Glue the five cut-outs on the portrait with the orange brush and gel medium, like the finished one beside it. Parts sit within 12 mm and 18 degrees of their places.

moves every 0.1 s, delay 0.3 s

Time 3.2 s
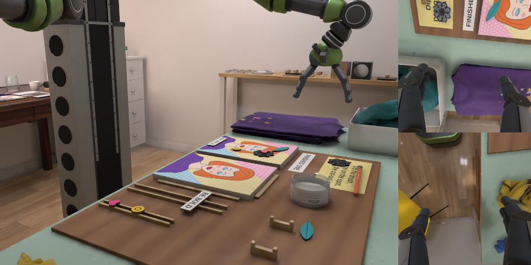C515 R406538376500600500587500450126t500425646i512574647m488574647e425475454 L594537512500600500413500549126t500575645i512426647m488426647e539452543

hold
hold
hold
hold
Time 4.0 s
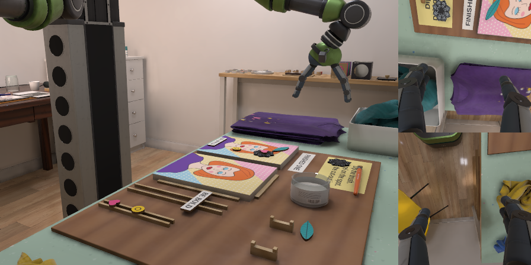C515 R406538376500600500587500451126t500425646i512574647m488574647e425474453 L594537512500600500413500549126t500575645i512426647m488426647e539451543

R509498505500495500500t500512500i500489500m500489500 L499499497497504499500t500488500i500512500m500512500
R517496511500491500500i500489500m500489500 L499498495494508499500t500488500i500512500m500512500
R525494515500487500500t500511499i500490499m500490499 L499497492492512499500t500489500i500511500m500511500
R535493520500483500500t500511499i500490499m500490499 L500495490490516498500t500489500i500511500m500511500
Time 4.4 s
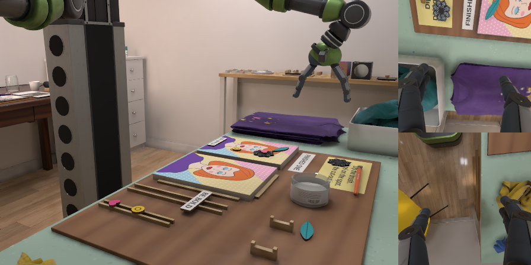C515 R408538376500600501588500453116t500433646i512566647m488566647e426475454 L594537510500600498414501552116t500567646i512435647m488435647e539451543

R542493523500479500500t500511500i500489500m500489500 L500495488489518498500t500489500i500511500m500511500
R546492524500477500500t500512500i500488500m500488500 L499494487489519497500t500489500i500511500m500511500
R548492525500476499500t500513497i500487498m500487498 L498493487489520497500t500489499i500511498m500511498
R548492525500476499500t500512493i500488494m500488494 L497492488490520497500t500489494i500511493m500511493
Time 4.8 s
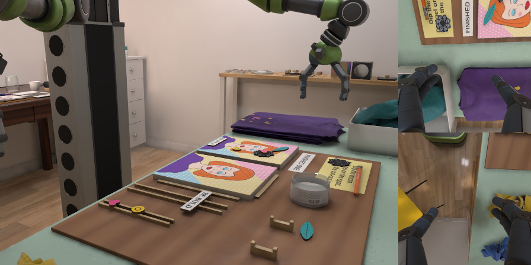C515 R418536382499600500595501469093t500445645i512555646m488555646e428477462 L594536507501599489423508564092t500555646i512446647m488446647e536454544

R548492525500476499500t500511490i500489491m500489491 L496491489490520497500t500489490i500512488m500512488
R548491525500476499500t500505499i500497500m500497500 L495490490490520497500t500487485i500512486m500512486
R548491525500476499500t500502497i500499497m500499497 L495490490490521497500t500489489i500511491m500511491
R548492525500476499500t500502499i500499499m500499499 L494490491491521497500t500489493i500510495m500510495
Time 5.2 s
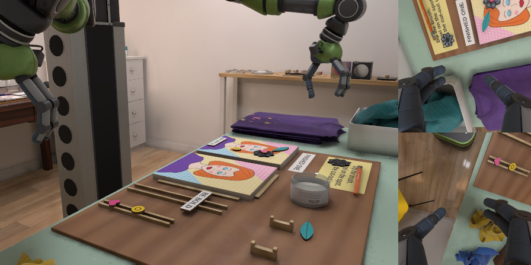C515 R434533390499600500600501496061t500461639i512538641m488538641e429478472 L594534502500597477440519578062t500541641i512462640m488462640e532458545

R548492525500476500500t500507497i500494497m500494497 L494489492492521496500t500490498i500509499m500509499
R548492525500476500500t500500499i500500499m500500499 L492489493492521496500t500494499i500506499m500506499
R548492525500476499500t500503499i500498499m500498499 L492488494492521496500t500495500i500505500m500505500
R548492525500476499500t500498497i500500496m500500496 L491488495493521496500t500499500i500501500m500501500
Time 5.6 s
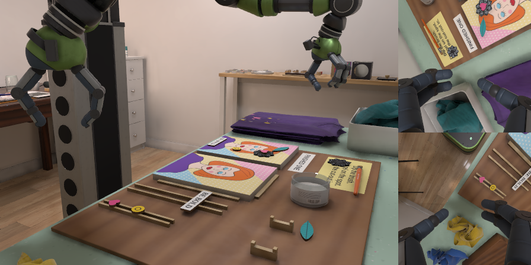C515 R451531398499600500597501525054t500465637i512536639m488536639e428478479 L592531499496594467462530588035t500527629i512475631m488475631e528461547

R548492525501476499500t500501499i500499499m500499499 L491488496493522496500t500496498i500503499m500503499
R548491524500475499500t500498498i500501497m500501497 L490488497494522496500t500499500i500501500m500501500
R548491524500475499500t500502499i500499500m500499500 L490488498494522495500t500495498i500504498m500504498
R548492525500476499500t500498500i500502500m500502500 L490488499495522495500t500500501i500501500m500501500
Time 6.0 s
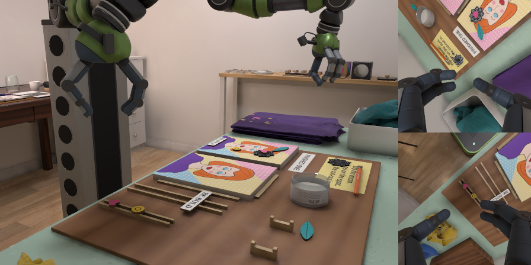C515 R467528406499600500586501551051t500466635i512534636m488534636e426478481 L590527496492591460486539591026t500522629i512479631m488479631e524464549

R548492525501476499500t500498500i500501499m500501499 L489488500495522495500t500496499i500503499m500503499
R548492525501476499500 L489488501495522495500t500499500i500500501m500500501
R547492525501476499500 L489488502496521495500t500501501
R548492525500476500500 L489488503496521494500
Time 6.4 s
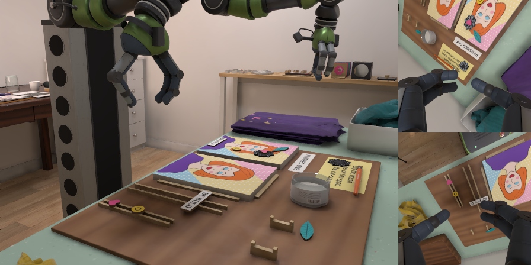C515 R484525414499600499568501573053t500465634i512535636m488535636e427478479 L586523495486589457512544589021t500519628i512481630m488481630e520467551

R548492525500476500500 L489488504497522494500
R548491524500476499500 L489488505497522494500
R548491524501476499500 L489488505498522494500
R547491524501476499500 L489488506498522493500
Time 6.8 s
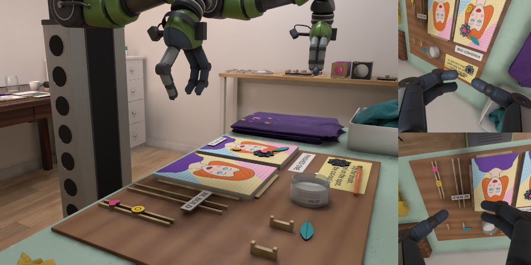C515 R502523423499600499542501591054t500464634i512535635m488535635e432478477 L582518496480588458540547579022t500520629i512481630m488481630e515469553

R548491525500475499500 L489488507499522493500
R548492525500475499500 L489488508499522493500
R547492525500476500500 L490488509500522493500
R548492524500476500500 L490488510500522493500
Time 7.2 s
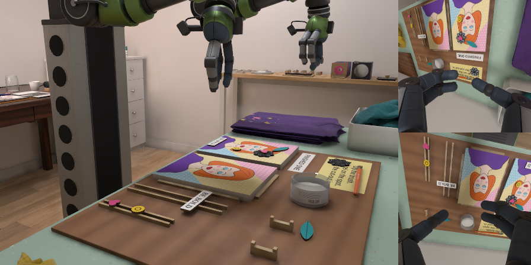C515 R517520430500600500518500598054t500464634i512535635m488535635e439477476 L579515498477589461559545567022t500520629i512481630m488481630e511471556

R548491524500476499500 L491488510500521493500
R548491524500476499500 L491488510501521492500
R547491525501476499500 L492488511501521492500
R547491525501476499500 L491488512502522492500
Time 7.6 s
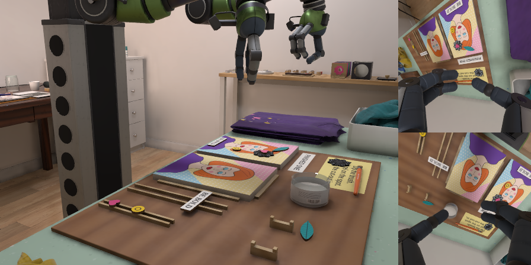C515 R535517439499600500486500599054t500464634i512535635m488535635e448476475 L576511501475591468580538547022t500520629i512481630m488481630e507473558

R547491525500476499500 L492488512502521492500
R548491524500476499500 L493487513503521491500
R548491524500476499500 L494487513503521491500
R548491524500476500500 L494486513503521491500
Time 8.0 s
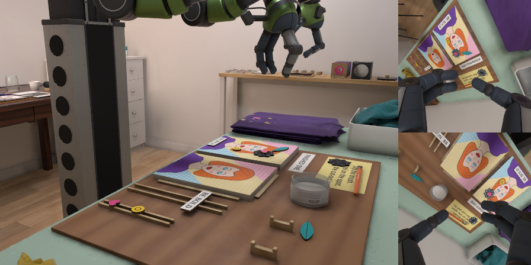C515 R552515448500600500459500591054t500464634i512535635m488535635e458473475 L573507505477594477592529526022t500520629i512481630m488481630e503475561

R547492524500476499500 L494487513504521491500
R547491524500476499500 L495486514504520490500
R547491524501476499500 L495485514505520490500
R547491524501476499500 L496484515505520490500
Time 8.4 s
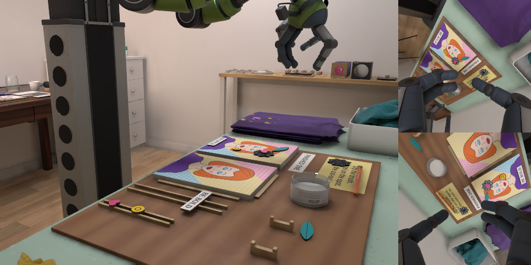C515 R566512455499600500438500578054t500464634i512535635m488535635e470468476 L572503509482597484598519506022t500520629i512481630m488481630e499476564

R546491523500476499500 L496484515505520490500
R541492521500478499500 L497484514505518491500
R535493518500482499500 L498485512505515491500
R525495513500487499500 L498488509504511493500
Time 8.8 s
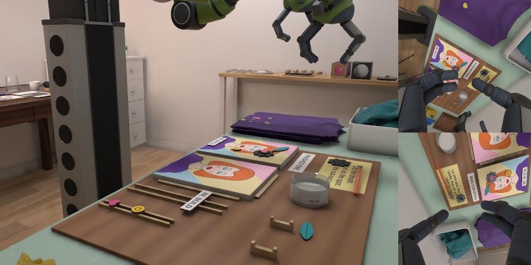C515 R584510464499600500416500555054t500464634i512535635m488535635e482461477 L571498515492600494598507481022t500520629i512481630m488481630e494477567

R517496509500491499500 L498492506503508495500
R509497505 L498495504
R504498502501497500500 L498497502501503499500
hold
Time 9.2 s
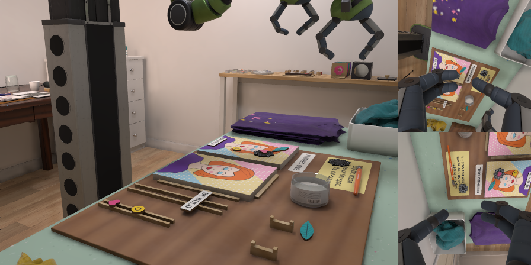C515 R593508468500600500409500542054t500464634i512535635m488535635e490454478 L571494518499600499595501469022t500520629i512481630m488481630e492478569

R499499500
hold
hold
hold
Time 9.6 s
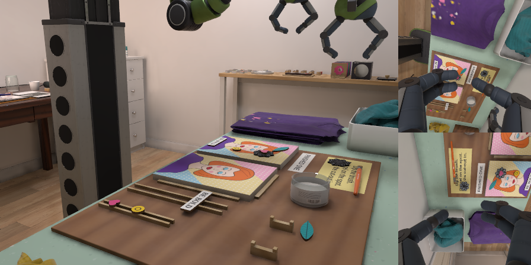C515 R594508469500600500408499540054t500464634i512535635m488535635e492453478 L571494519500600500594500467022t500520629i512481630m488481630e492478569

hold
R497498500 L497499500
hold
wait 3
R498500499 L499500500
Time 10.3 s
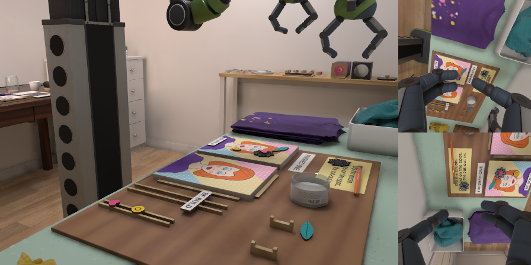C515 R594508469500600500408499540054t500464634i512535635m488535635e491453478 L571494519500600500594500467022t500520629i512481630m488481630e491478569

R498504499e501504500 L499504500e502504499
R498509500e501510500 L499509500e502510499
R498516500e501517500 L498516500e502517499
R499522500e501522500 L499521499e501522499
R499528500e501524500 L499527499e500525500
R499531500e501525500 L499531500e499526501
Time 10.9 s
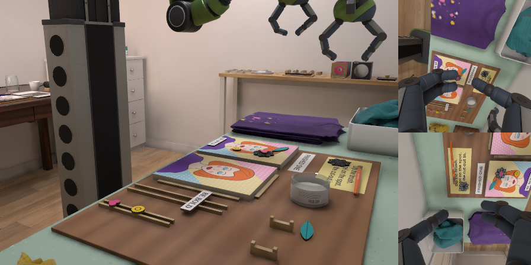C515 R594511469500600500408500540054t500464634i512535635m488535635e491456478 L571497519500600500594500467022t500520629i512481630m488481630e491480569

R499529500e501525500 L498530500e499526501
R499526500e501525500 L498528500e500526500
R499525500e501526500 L499526500e501526499
R498526500e501526500 L499526500e501527499
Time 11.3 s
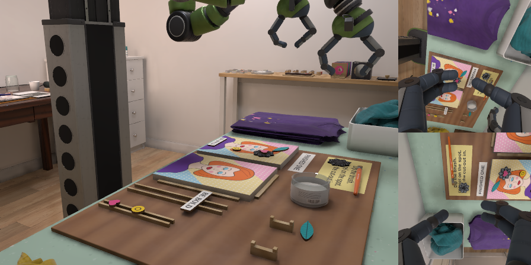C515 R594521469500600500408499540054t500464634i512535635m488535635e491464478 L571506519500600500594500467022t500520629i512481630m488481630e491489569

R499526500e501526500 L499526500e501527499
R499527500e501526500 L499527500e501527499
R499526500e501526500 L499526500e501527499
R498526500e501526500 L499526500e501527499
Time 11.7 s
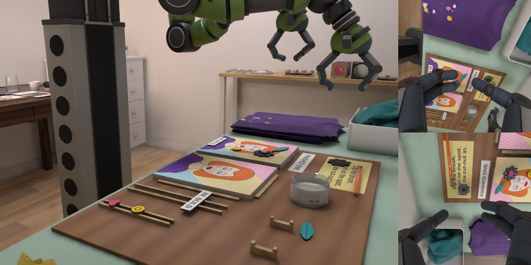C515 R594530469500600500408499540054t500464634i512535635m488535635e491474478 L571516519500600500594500467022t500520629i512481630m488481630e491498569

R498526500e501526500 L498526500e501527499
R498525500e501526500 L498525500e501527499
R499525500e501526500 L498525500e501527499
R499526500e501526500 L499526500e501527499
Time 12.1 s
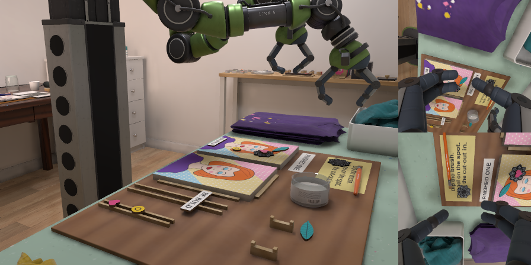C515 R594540469500600500408499540054t500464634i512535635m488535635e491483478 L571526519500600500594500467022t500520629i512481630m488481630e491507569

R499526499e501526500 L499526499e501527499
R499526499e501526500 L499527500e501527499
R499526499e501526500 L499527500e501527499
R499526500e501526500 L499526500e501527499
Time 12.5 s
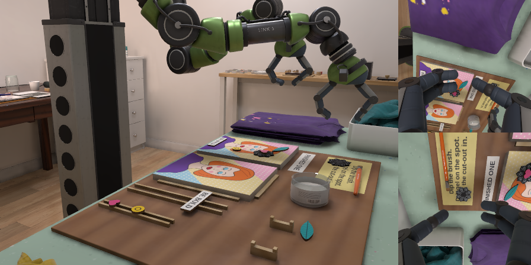C515 R594548469500600500408499540054t500464634i512535635m488535635e491492478 L571534519500600500594500467022t500520629i512481630m488481630e491516569

R499526500e501526500 L499526500e501527499
R499524500e501526500 L499523500e502527498
R499520500e501526500 L499520500e504527497
R499513500e501520500 L499514500e503520497
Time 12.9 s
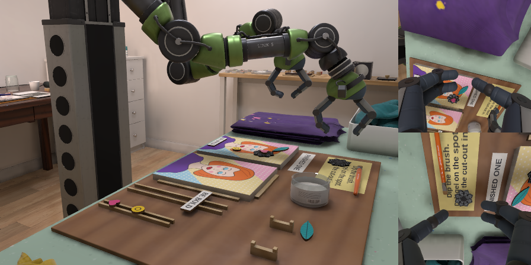C515 R594557469500600500408500540054t500464634i512535635m488535635e491501478 L571543519500600500594500467022t500520629i512481630m488481630e491526569

R499507500
hold
hold
R498500500
